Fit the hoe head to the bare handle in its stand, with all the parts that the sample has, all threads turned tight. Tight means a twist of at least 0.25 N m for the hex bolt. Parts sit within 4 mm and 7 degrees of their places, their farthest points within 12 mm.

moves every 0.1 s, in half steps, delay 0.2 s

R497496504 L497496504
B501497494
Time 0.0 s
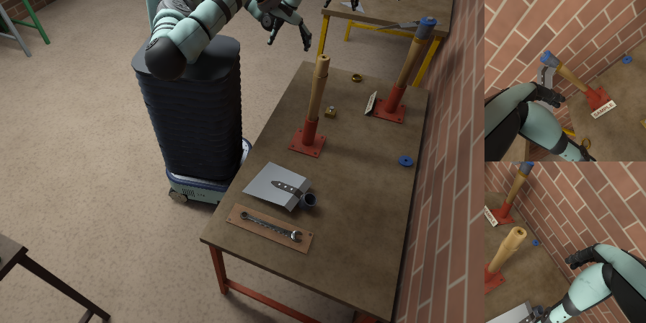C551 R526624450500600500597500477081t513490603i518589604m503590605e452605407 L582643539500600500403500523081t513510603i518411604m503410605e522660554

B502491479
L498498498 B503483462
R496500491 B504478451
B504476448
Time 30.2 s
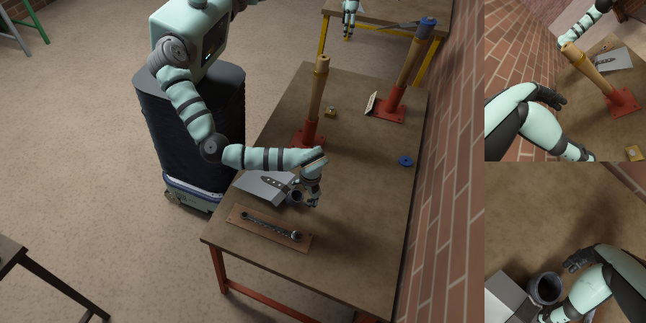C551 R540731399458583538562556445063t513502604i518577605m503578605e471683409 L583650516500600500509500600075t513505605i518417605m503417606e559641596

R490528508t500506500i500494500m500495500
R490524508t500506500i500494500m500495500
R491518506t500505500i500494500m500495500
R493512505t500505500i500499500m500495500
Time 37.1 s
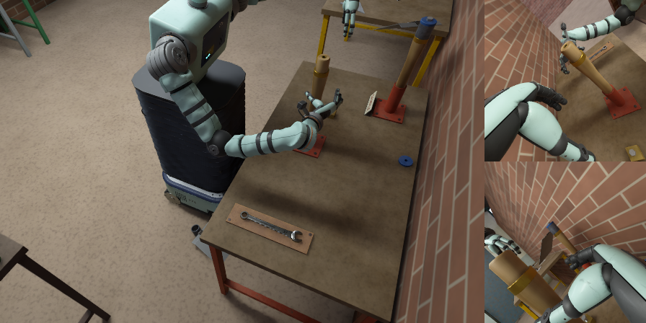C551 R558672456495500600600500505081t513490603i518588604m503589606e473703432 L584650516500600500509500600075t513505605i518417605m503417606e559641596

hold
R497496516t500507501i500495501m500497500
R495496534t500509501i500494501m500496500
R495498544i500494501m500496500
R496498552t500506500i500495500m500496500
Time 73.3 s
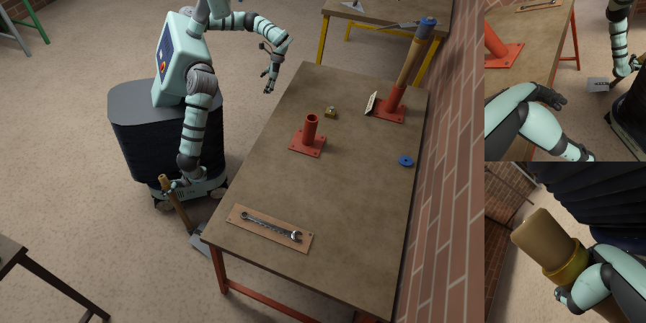C551 R392833466438511423436550559002t510531600i517548602m503542602e436753454 L517736551453586519483470594075t513505605i518417605m503417606e503703630

Rt510529485m499489495
hold
hold
Rm501491496
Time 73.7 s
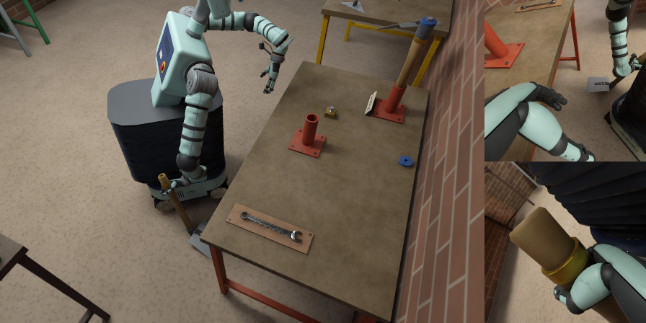C551 R392832466438511423436550559002t511531600i518549602m504543602e435753454 L517736552453586519483470594075t513505605i518417605m503417606e503703630

Rm501492497
hold
hold
hold
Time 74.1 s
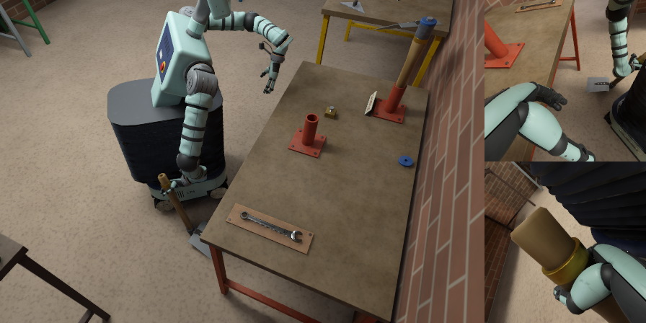C551 R391832466438511423436549559002t511531600i517549602m501543603e436753454 L517736552453586519483470594075t513505605i518417605m503417606e503703630

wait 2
R498496498499500496500
R497500493500500498500
R496504489502500500500t510529485m503490495
R494510487503500505500
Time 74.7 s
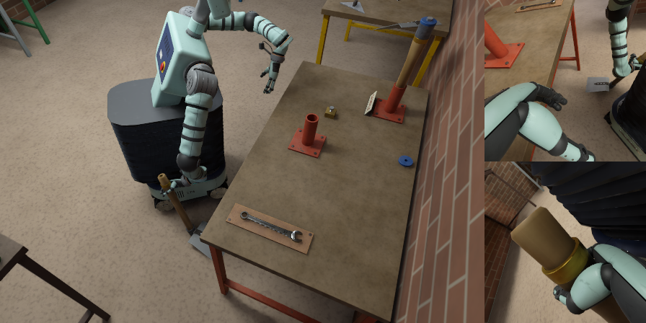C551 R391833466438511423435547559002t513531600i517549602m501543603e436754454 L517736552453586519483470594075t513505605i518417605m503417606e503703630

R493512484505500507500
R493510484507502507500t506529485m502494497
R494508489505502507500
R495508493503500505500
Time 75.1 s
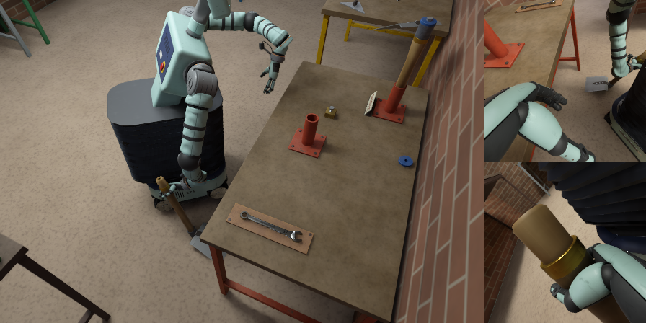C551 R390835462437510423432540561000t517531601i517549602m503539601e436756457 L517736552453586519483470594075t513505605i518417605m503417606e503703630

Rt502528486m500496499
hold
hold
R498498500
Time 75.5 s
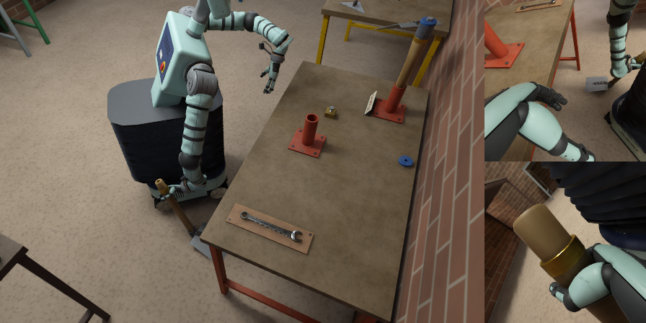C551 R389837461437510423431538562000t518531601i517549602m504539601e437757459 L517736552453586519483470594075t513505605i518417605m503417606e503703630

R498498500502500502500t501528486
R498498502500500500500
R496500501
R491502502499500494500
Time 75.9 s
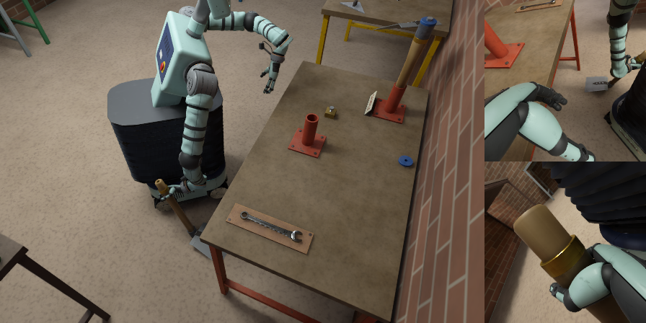C551 R389837461437509423431538562000t517531601i517549602m503539601e436757459 L517736552453586519483470594075t513505605i518417605m503417606e503703630

R487506506498500491500
R480508506496500489500t501528486i500490497
R478510508494500487500
R478512510494500487500
